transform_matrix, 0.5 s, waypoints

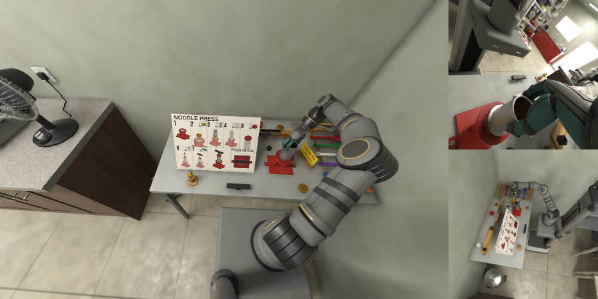R 451 -129 181, 0 0 -100, -48 88 0, 45, tips 13 9 104, 18 66 106, 3 67 105. Base. Head 3 54. Camera 13 162 736, 59 3 -81, 5 -100 0
matrix: -0.878 -0.478 -0.001 0.451 -0.478 0.878 -0.005 -0.129 0.003 -0.004 -1.000 0.181; gripper: 0.045; thumb: 0.013 0.009 0.104; index: 0.018 0.066 0.106; middle: 0.003 0.067 0.105
base: 0.000 0.000 0.000
head: 0.051 0.944

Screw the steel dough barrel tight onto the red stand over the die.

matrix: -0.802 0.597 0.000 0.452 0.597 0.802 0.002 -0.127 0.001 0.002 -1.000 0.182; gripper: 0.029; thumb: 0.014 0.030 0.101; index: 0.017 0.052 0.103; middle: 0.004 0.056 0.103
head: 0.049 0.942
